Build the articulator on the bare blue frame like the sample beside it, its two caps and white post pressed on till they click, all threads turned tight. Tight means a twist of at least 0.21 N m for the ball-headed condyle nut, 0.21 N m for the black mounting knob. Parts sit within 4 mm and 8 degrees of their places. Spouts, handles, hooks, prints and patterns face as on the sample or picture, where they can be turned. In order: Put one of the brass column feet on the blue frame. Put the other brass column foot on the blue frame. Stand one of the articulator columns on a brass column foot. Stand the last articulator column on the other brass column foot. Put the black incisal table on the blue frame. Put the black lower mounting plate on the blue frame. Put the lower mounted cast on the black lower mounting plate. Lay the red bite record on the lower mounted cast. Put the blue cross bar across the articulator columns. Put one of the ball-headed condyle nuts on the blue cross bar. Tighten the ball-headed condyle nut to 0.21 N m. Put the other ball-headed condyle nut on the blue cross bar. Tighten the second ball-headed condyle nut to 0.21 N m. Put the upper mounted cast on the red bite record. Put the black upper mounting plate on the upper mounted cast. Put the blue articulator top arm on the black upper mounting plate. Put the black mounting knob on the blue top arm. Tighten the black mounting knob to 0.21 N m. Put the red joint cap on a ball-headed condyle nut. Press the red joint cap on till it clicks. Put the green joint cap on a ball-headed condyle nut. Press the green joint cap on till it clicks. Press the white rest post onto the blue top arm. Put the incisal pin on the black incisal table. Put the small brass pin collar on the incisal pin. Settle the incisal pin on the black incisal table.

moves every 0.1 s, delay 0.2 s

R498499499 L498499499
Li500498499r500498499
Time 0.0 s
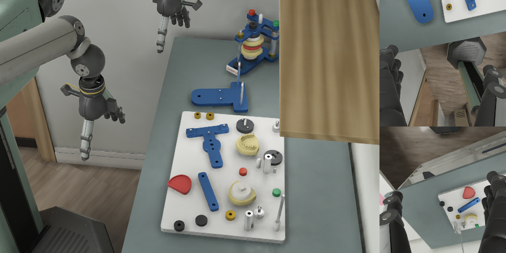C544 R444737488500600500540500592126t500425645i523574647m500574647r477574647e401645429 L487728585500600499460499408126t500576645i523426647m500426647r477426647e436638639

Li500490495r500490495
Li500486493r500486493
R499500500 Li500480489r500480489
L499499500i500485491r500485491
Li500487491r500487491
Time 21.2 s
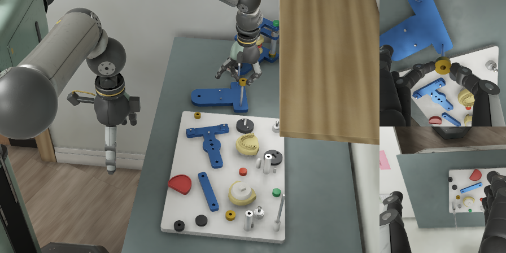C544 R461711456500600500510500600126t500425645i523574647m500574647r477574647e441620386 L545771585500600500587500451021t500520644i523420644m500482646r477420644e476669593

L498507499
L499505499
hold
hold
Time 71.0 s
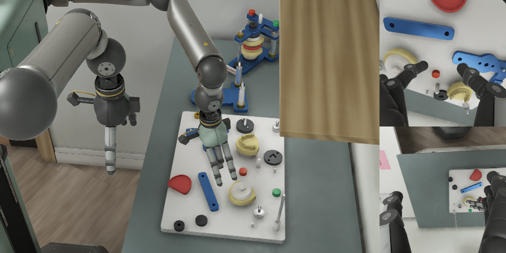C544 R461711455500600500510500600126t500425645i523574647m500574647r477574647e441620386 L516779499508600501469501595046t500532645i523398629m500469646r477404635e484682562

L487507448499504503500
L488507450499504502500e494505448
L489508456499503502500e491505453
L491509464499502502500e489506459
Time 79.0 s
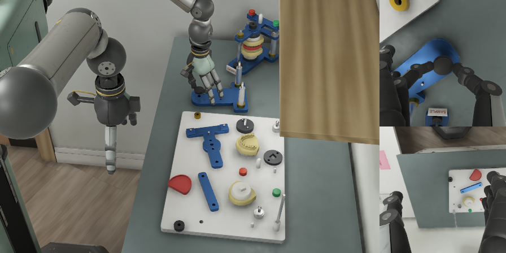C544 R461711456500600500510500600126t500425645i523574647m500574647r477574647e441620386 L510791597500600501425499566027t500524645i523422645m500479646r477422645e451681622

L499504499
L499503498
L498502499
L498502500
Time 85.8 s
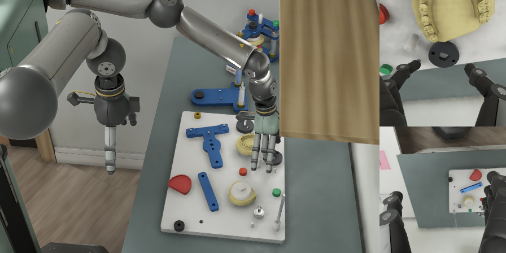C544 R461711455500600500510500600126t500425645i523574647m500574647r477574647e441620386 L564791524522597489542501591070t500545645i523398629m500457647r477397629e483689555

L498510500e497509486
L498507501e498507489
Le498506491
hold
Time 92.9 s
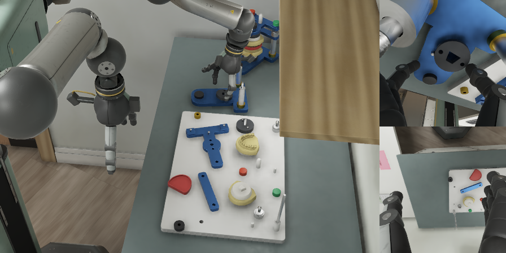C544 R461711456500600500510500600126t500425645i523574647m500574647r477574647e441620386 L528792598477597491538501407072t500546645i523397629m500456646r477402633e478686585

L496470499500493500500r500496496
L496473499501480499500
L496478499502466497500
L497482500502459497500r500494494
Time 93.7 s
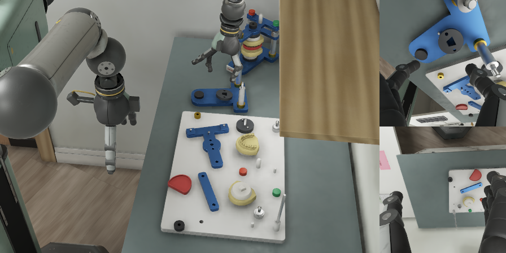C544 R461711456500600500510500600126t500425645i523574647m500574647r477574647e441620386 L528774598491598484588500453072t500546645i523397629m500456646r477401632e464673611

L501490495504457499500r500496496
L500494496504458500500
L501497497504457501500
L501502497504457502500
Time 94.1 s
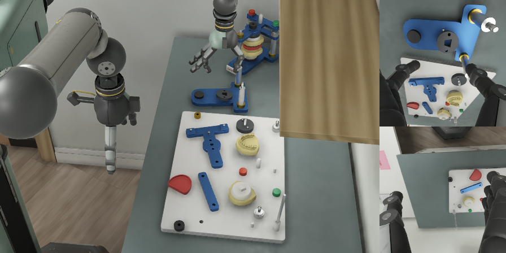C544 R461711456500600500510500600126t500425645i523574647m500574647r477574647e441620386 L529769597502599487599500516072t500546645i523397629m500456646r477402633e458673618

L502506496504457502500r500496496e506504493
L501509496503457502500
L501511497503457502500
L500514498502458503500
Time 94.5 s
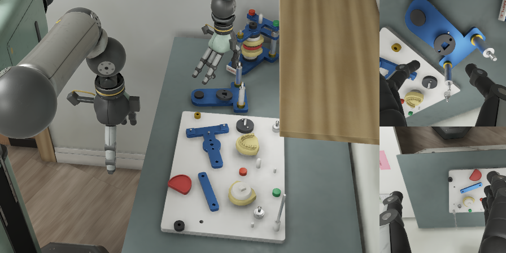C544 R461711456500600500510500600126t500425645i523574647m500574647r477574647e441620386 L530771596505600496569500572072t500546645i523397629m500456646r477402633e459676616

L499516498502461503500r500494494
L499520499501471502500
L499523499500483501500r500496496
L499522499500492501500r500496496
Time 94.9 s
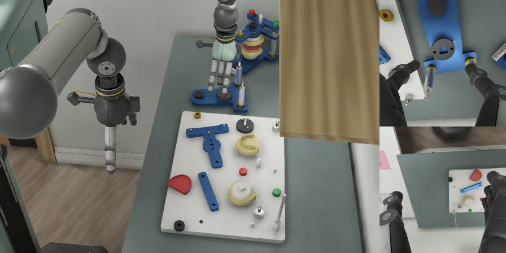C544 R461711456500600500510500600126t500425645i523574647m500574647r477574647e441620386 L530778596502600500517499599072t500546645i523397629m500456646r477402633e462681612

L498517499
L499509499r500496496
L498502500
hold
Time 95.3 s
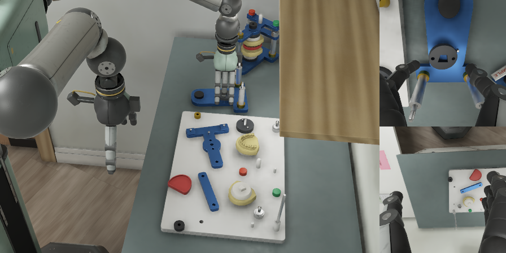C544 R461711456500600500510500600126t500425645i523574647m500574647r477574647e441620386 L530787596500600500506500600072t500546645i523397629m500456646r477402633e464686609

hold
Lr500496496
hold
L500498499
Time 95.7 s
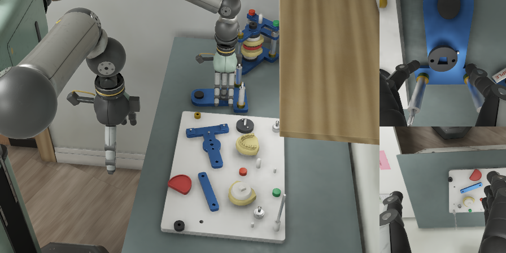C544 R461711456500600500510500600126t500425645i523574647m500574647r477574647e441620386 L530788596500600500506500600072t500546645i523397629m500456646r477402633e464686609

hold
L500499499r500496496
L499499499
hold
hold
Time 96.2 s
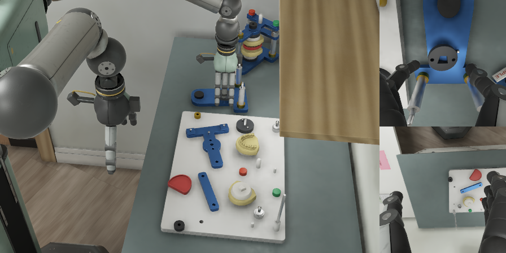C544 R461711456500600500510500600126t500425645i523574647m500574647r477574647e441620386 L531788596500600500506500600072t500546645i523397629m500456646r477402633e464686608

L499501500499501501500r500496496
L500503500497502503500
L501504500495503505500
L501505500493503506500
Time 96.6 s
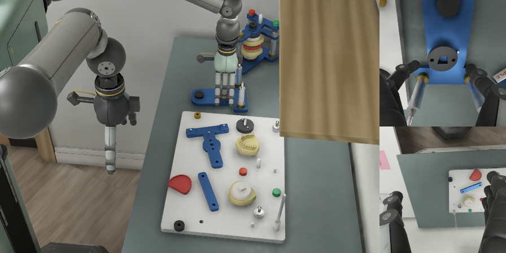C544 R461711456500600500510500600126t500425645i523574647m500574647r477574647e441620386 L531789596498600498507502600072t500546645i523397629m500456646r477403634e465686607

L501508500494503505500
L500509500496502504500r500496496
L499507499
L498506499
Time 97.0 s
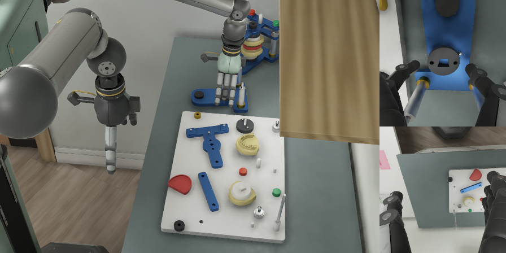C544 R461711456500600500510500600126t500425645i523574647m500574647r477574647e441620386 L532793596490599490511511599072t500546645i523397629m500456646r477403634e472690595

L497504500
Lr500496497
hold
hold
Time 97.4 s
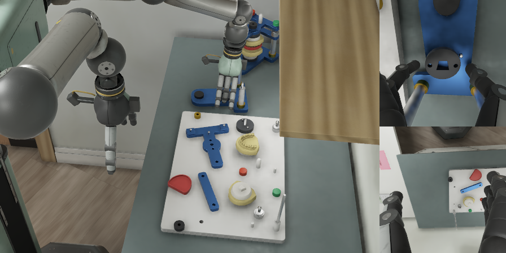C544 R461711456500600500510500600126t500425645i523574647m500574647r477574647e441620386 L532795596489599489511512599072t500546645i523397629m500456646r477403634e473691592

Lr500496496
L497498498
L496498498r500496497
Lr500498498
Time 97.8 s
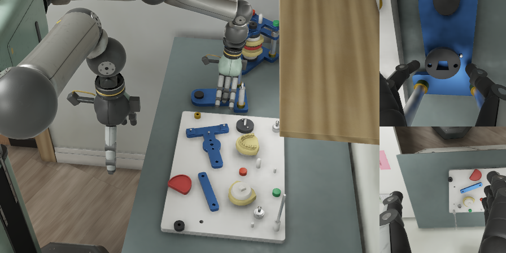C544 R461711456500600500510500600126t500425645i523574647m500574647r477574647e441620386 L532795596489599490511512599072t500546645i523397629m500456646r477401632e473691592

Lr500496497
Lr500498498
Lr500499499
Lt500498500m500502500
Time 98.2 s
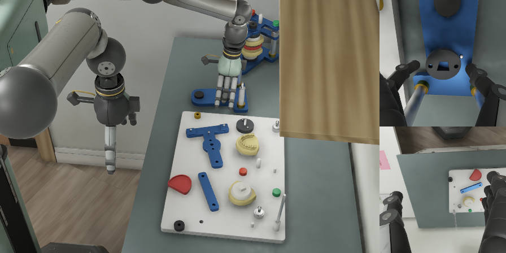C544 R461711456500600500510500600126t500425645i523574647m500574647r477574647e441620386 L531795596490599490511512599072t500546645i523397629m500456646r477397629e473691593

L497500498501501500500t500495500m500505500
L497500498502501500500
L497500499502501500500t500495500m500505500
L497500500502501499500t500495500m500505500
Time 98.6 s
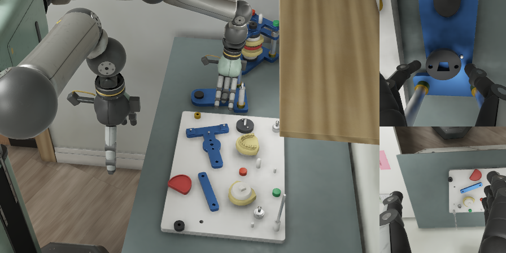C544 R461711456500600500510500600126t500425645i523574647m500574647r477574647e441620386 L531795596489599491512510599066t500543645i523397629m500460646r477399631e473691593

L498500499502501499500t500495500m500505500
L498500499t500495500m500505500
Lt500495500m500505500
Lt500499500m500501500
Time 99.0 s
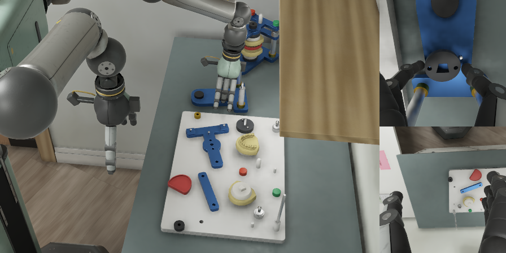C544 R461711456500600500510500600126t500425645i523574647m500574647r477574647e441620386 L531796596490599494513508599056t500538645i523397629m500465647r477399631e472691594

Lt500496499i500501501m500506499r500499499
Lt500492499i500504503m500512498r500502502
Lt500490499i500507506m500516497r500505504
Li500506505m500515497r500507505
L497498499t500489498i500506505m500515497r500507505
L497497499i500506505r500507505
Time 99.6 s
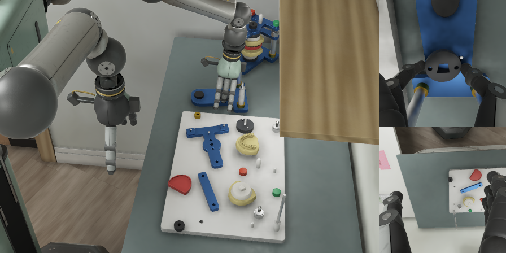C544 R461711456500600500510500600126t500425645i523574647m500574647r477574647e441620386 L531796596490599494513508599053t500537645i523402633m500467646r477403634e472691594

L498495499i500506504r500507504
L497493499501500500500r500507504
L496493500502499499500i500504502r500506503
L494495501504498497500i500505503r500506503
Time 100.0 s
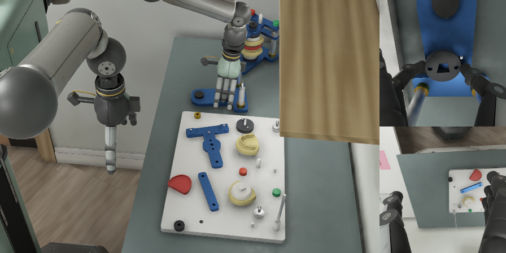C544 R461711456500600500510500600126t500425645i523574647m500574647r477574647e441620386 L531795596490599494513508599052t500537645i523410639m500467646r477412640e472690595

L492497501506497496500i500506503r500506503
L491498501507496495500i500506503r500506503
L492499501506496494500
L493500501505497496500i500505502
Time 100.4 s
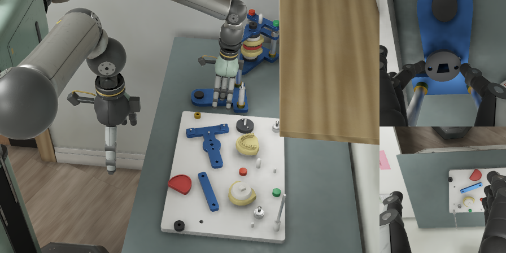C544 R461711456500600500510500600126t500425645i523574647m500574647r477574647e441620386 L529793596495600501510500600052t500537645i523416642m500467646r477419644e466689605

L496500500503498497500
L498500499
hold
hold
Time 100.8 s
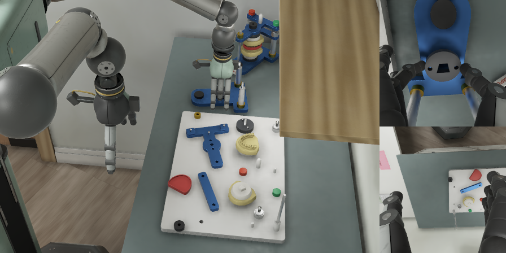C544 R461711456500600500510500600126t500425645i523574647m500574647r477574647e441620386 L527794597500600506505494600052t500537645i523421644m500467646r477422645e463689609

hold
L498498499501500500500
hold
L499499499501500499500
L499500500
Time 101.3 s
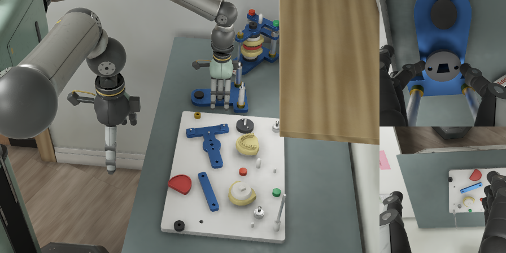C544 R461711456500600500510500600126t500425645i523574647m500574647r477574647e441620386 L527794597500600507505493600052t500537645i523421644m500467646r477422645e463688609

L499501500500500499500
L499501500
L499501500499500499500
L499501500498500500500
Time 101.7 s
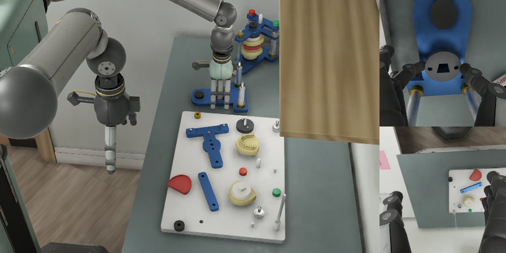C544 R461711456500600500510500600126t500425645i523574647m500574647r477574647e441620386 L527794597502600508505492600052t500537645i523421644m500467646r477422645e463689609

L498501500497500500500
L498501499497501500500
L498501500497500500500
L499501500498500500500
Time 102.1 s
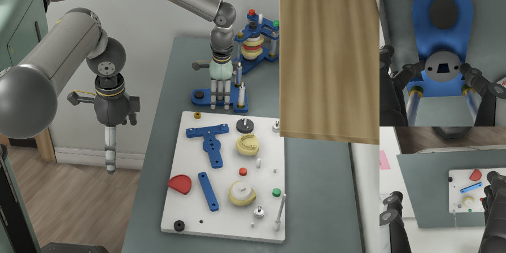C544 R461711456500600500510500600126t500425645i523574647m500574647r477574647e441620386 L527795598502600504505496600052t500537645i523421644m500467646r477422645e462689610

L498501499499500499500
L498500499
L498499499500500500500
hold
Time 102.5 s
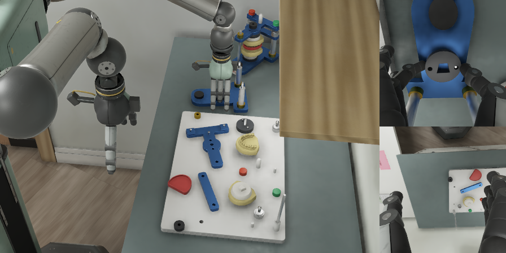C544 R461711456500600500510500600126t500425645i523574647m500574647r477574647e441620386 L528796598503600501505498600052t500537645i523421644m500467646r477422645e461690610

Lt500492499m500512498
Lt500497500m500504500
L498498499t500501500m500499500
hold
